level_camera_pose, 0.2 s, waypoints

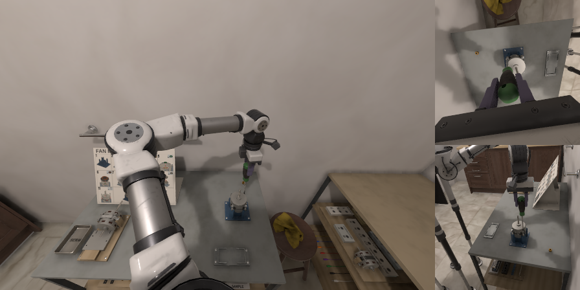R 130 441 437, 0 100 0, 11 0 -99, 33. Base. Camera 712, 0 58 81, 100 0 0
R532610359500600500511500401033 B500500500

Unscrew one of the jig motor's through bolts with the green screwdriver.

R532608359500600500508500400024
